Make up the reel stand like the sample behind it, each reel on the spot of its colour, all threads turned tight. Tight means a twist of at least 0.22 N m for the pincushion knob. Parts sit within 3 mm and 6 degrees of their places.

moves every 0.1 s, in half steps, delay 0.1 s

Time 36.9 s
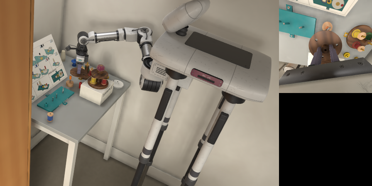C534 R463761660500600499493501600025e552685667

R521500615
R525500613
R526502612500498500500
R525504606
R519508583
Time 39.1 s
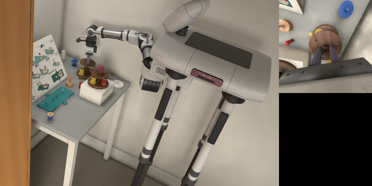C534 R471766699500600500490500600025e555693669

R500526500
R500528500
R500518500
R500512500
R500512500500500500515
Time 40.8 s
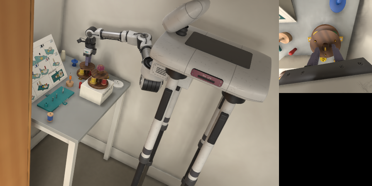C534 R470768699502600499534500594040e552693668

R496480501497604495500
R492482503497604495500
R489482502498604497500
R486484504496604498500
R484484506494604499500
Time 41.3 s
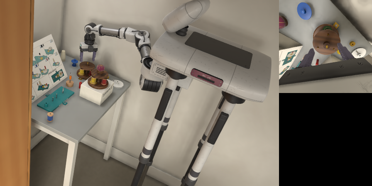C534 R468764700502600494595500530076e549689667

R482488505494604499500
R480488506494600499500
R479492509497570499500
R479492512500538500500
R484496506
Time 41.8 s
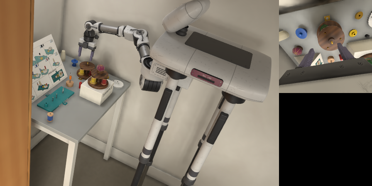C534 R463761702496599490593500463076e545688667

hold
R500500500500500500500
hold
hold
B504501500
B514505500
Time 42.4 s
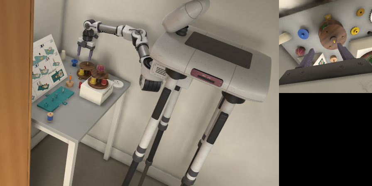C534 R463761702496599490592500461076e544688666

B529510500
B544515500
B554518500
B558520500
B556519500
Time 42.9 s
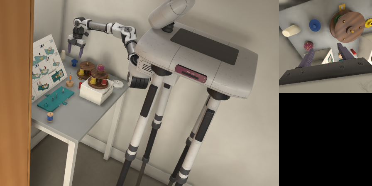C534 R443761703496599490592500461076e528688668

B549517500
B537512500
B521507500
hold
hold
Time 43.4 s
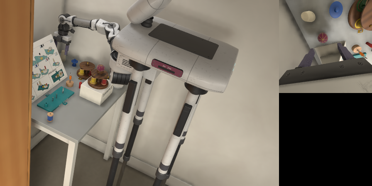C534 R422761705497599490592500461076e504688669

hold
hold
hold
hold
hold
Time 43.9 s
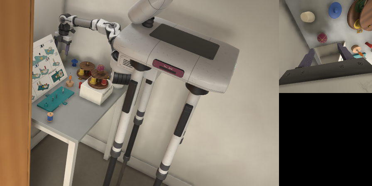C534 R423761705496599490592500461076e505688669

R496516501
R491534501
R486552500
R482558498
R483552497
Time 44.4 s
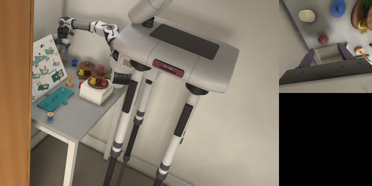C534 R421768705496599490592500461076e502692669

R489536498
R496518501
hold
R500500500
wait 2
R501518502500500500494
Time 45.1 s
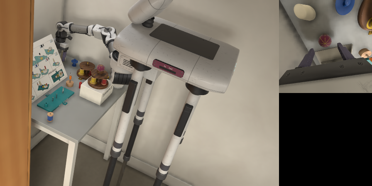C534 R419774705496599490592500461076e499697669

R501540504
R501562504
R499568503
R500560500
R502540499500500500494
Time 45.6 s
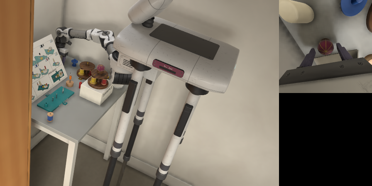C534 R419787705496599490592500461070e498703669

R500518500
R500506500500500500494
hold
R500498500500500500494
hold
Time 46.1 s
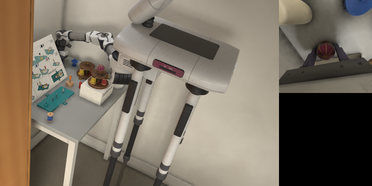C534 R419790705496599490592500461052e497706668

R500498500500500500494
hold
R500486500
R500462500
R503432501500488500494
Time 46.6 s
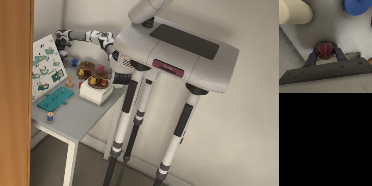C534 R419788705496599490592500461051e497705669

R507408503500470500500
R517400503500442500500
R530402506500414500500
R548422511498400501500
R562446517498402501500
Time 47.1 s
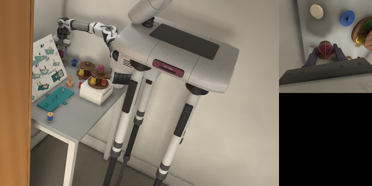C534 R423766706501600490600500507051e501694669

R570472518500412500500
R567486513500424500500
R572498507499422498500
R586500503497408499500
R597500494498394501500
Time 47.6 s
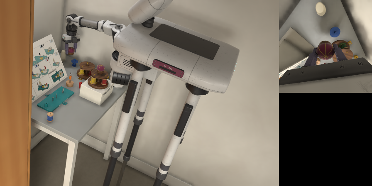C534 R441761709508599493568500573051e513689671

R599498482498390501500
R594500469500390500500
R590502459500390500500
R577504461498408501500
R558510468497442499500
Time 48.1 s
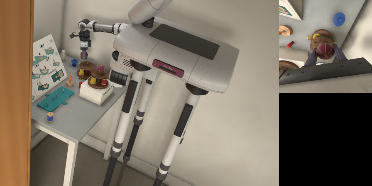C534 R465761703510599503480499598051e539685669

R534510482499472498500
hold
R502502499
hold
hold
R500504500
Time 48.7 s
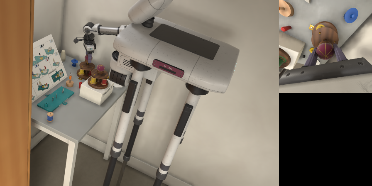C534 R471762700510599504462500593051e548684667

R500506500
R500510500
R500510500
R500512500
R500514500
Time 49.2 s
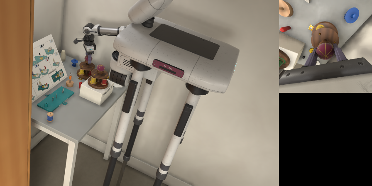C534 R471764700510599504462500593051e548685667

R500516500
R500514500
R500508500
hold
hold
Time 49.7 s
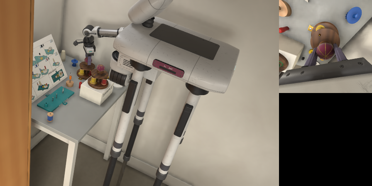C534 R471767700510599504462500593051e548687667

R497502499495500511500
R496502498492500520500
R497502499493500519500
hold
hold
R500502500500542500500
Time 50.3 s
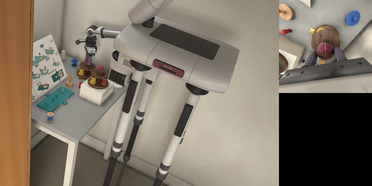C534 R471767699500600500462500593051e553689667

R500502500500586500500
R500502500500610500500
R500502500502610499500
R500502500502610499500
R500502500500612500500
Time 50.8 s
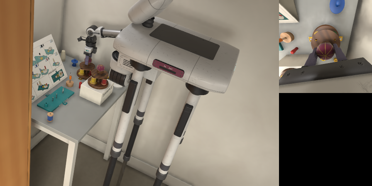C534 R471767699500600500527500596050e552687666

R500502500502612499500
R500500500502612499500
R500500500502612499500
R500500500501612497500
R500500500501610497500
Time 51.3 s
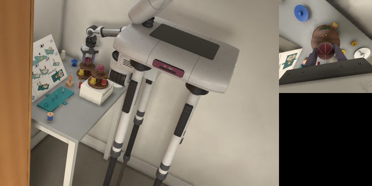C534 R471767699499600500595500532050e551682666

R500500500501610497500
R500500500501612497500
R500500500501612497500e489482498
R500500500499612496500e496498501
R500500500499612496500e501508502
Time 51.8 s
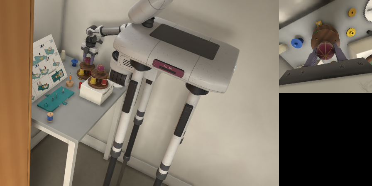C534 R471767699500600501580501440050e548677665

R500500500499612498500
R500500500498606501510
R500500500500578500508
R500500500500546500500
R500500500500520500500
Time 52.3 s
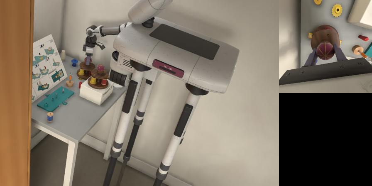C534 R471767699500600500500500400050e547675664

hold
hold
hold
hold
R500500500500454500500
R500500500500410500500
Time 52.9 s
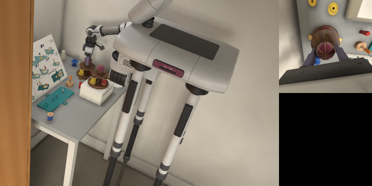C534 R471767699500600500497500400058e547675664

R500500500498386501500
R500500500498386501500
R501500502500386500500
R500500500500384500500
R500500500500384500500
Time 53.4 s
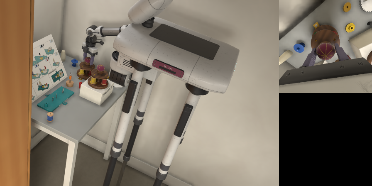C534 R471767699500600500581500441058e549680665

R500500500500384500500
R500500500500386500500
R500502500500386500500
R498500501499384503500
R500500500498384501500
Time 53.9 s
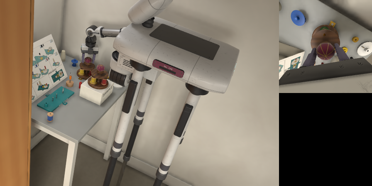C534 R470767699500600500589500546058e552685666

R500500500500384500500
R500500500500384500500
R500500500500384500500
R500502500498386501500
R500500500498386501500
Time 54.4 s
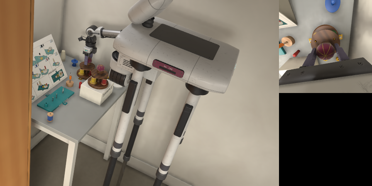C534 R471767700500600500509500600058e553689667

R500500500498386501500
R500500500501384502500
R500500500501384502500
R500500500500384500500
R499500498498384501500
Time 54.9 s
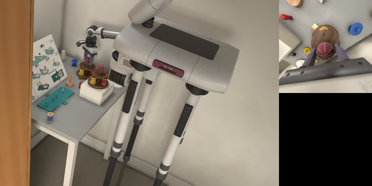C534 R471767700500600500427499569058e554692667

R499500498498384501500
R500500500500386500500
R500500500500386500500
R500500500500384500500
R500500500500384500500
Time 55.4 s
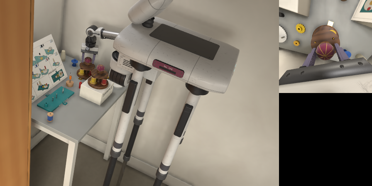C534 R470767699500600500406500466058e554695667

R500500500500388500493
R500500500498410501500
R500500500498436501500
R500500500500468500500
R500500500500488500493
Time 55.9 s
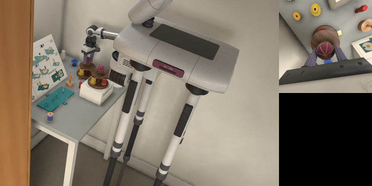C534 R471767699500600500448500414052e554696667

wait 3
R500500500500500500493
R500500500500500500504
hold
hold
R500500500502546499500
R500500500502590499500e500498500
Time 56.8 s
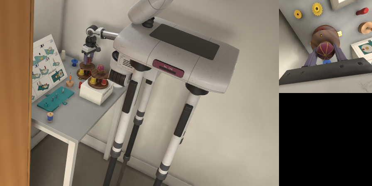C534 R471767699500600500441500419051e554696667

R500500500502616499500
R500500500502616499500
R500500500501618497500
R500500500501618497500
R500500500501618497500
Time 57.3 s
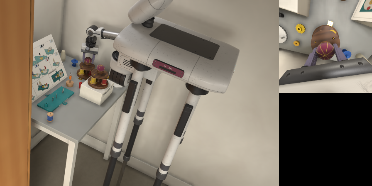C534 R471767699499600500400499497051e554695667

R500500500501616497500
R500500500501616497500
R500500500501616497500
R500500500499618498500
R500500500499618498500e496494501
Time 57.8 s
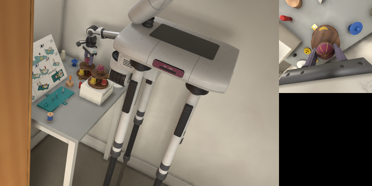C534 R471767699499600501454499589051e554691666

R500500500499618498500
R500500500499618498500
R500500500499618498500
R500500500499618498500
R500500500500616500500
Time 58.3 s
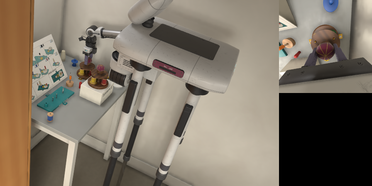C534 R471767699500600500551500586051e553688666

R498500501500616500500
R498500501500618500500
R500500500500618500500
R500500500500618500500
R500498500502616499500e494486499
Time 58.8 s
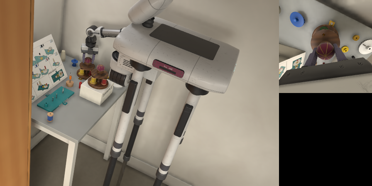C534 R471767699500600500599500512051e551685666

R500498500502618499500
R500498500500618500500
R500498500499618498500
R500498500499616498500
R500498500499616498500
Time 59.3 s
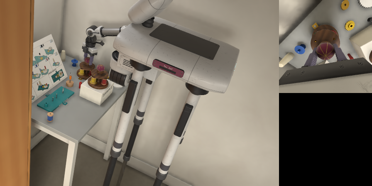C534 R471767699500600500562500421051e550681665

R500498500499612498510
R500498500499582498508
R500498500499548498500
R500498500499520498500
hold
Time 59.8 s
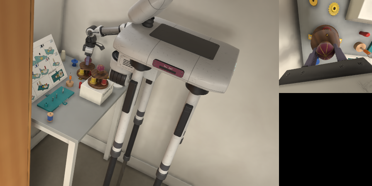C534 R470767699500600500496500400055e547675665

hold
hold
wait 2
R500500500500456500500
R500500500501410502500
R500500500501386502500
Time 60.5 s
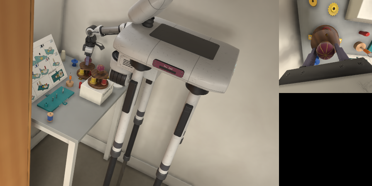C534 R471767699500600500514500401059e548677665

R500500500500386500500
R501500502500386500500e511528505
R500500500498384501500
R502502499498384501500
R500500500500384500500
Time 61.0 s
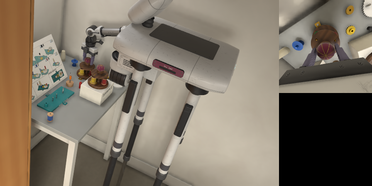C534 R471767699500600500586500449059e550682666

R500500500500384500500
R498500501500384500500
R500502500500386500500
R500500500501386502500
R500500500498384501500
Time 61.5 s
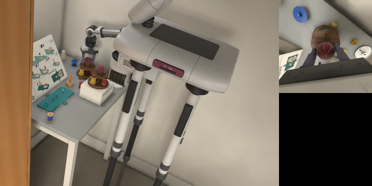C534 R471767699500600500584499554059e552687666

R500500500498384501500
R500500500500384500500
R500500500501386502500
R499500498498386501500
R500500500498384501500
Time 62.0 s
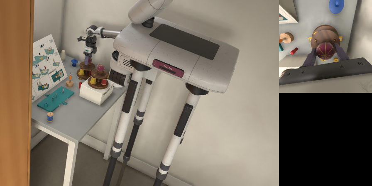C534 R471767700500600501509500600059e553690667

R500500500500384500500
R500500500500384500500
R500500500500384500500
R500500500498384501500
R500500500498386501500
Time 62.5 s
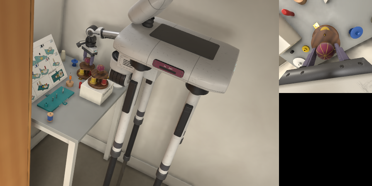C534 R471767699500600500421500561059e554693667

R500500500500386500500
R500500500500384500500
R500500500500384500500
R500500500498386501500
R500500500498390501493
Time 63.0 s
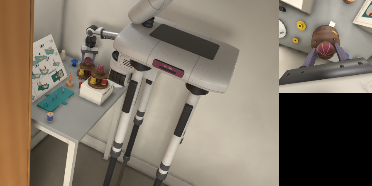C534 R471767699500600500410500457059e554696667

R500500500500410500500
R500500500500436500500
R500500500500466500500
R500500500500488500493
R500500500500498500500
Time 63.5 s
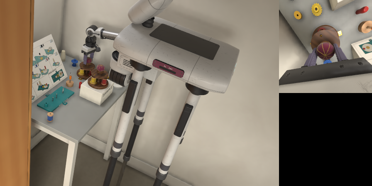C534 R471767699500600500449500414051e554697667

hold
R500500500500500500493
R500500500500500500504
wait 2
R500500500500546500500
R500500500500590500500e500500500
R500500500500616500500
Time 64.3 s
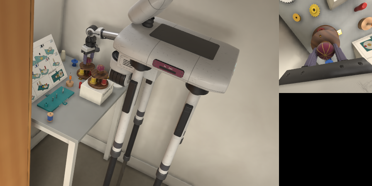C534 R471767699500600500426500432051e554696667

R500500500502616499500
R500500500502618499500
R500500500502618499500
R500500500501618497500
R500500500501616497500
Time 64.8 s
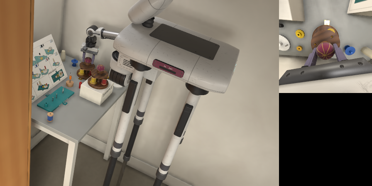C534 R471767700499600500402499517051e554695667

R500500500499616498500
R500500500499618498500
R500500500499618498500e496494501
R500500500499618498500
R500500500499618498500
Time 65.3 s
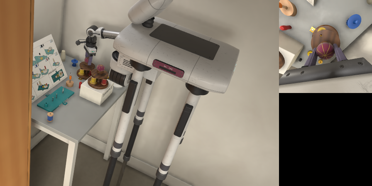C534 R471767699499600500463499593051e554692667

R500500500499618498500
R500500500499616498500
R500500500499616498500
R498500501500618500500
R498500501500618500500
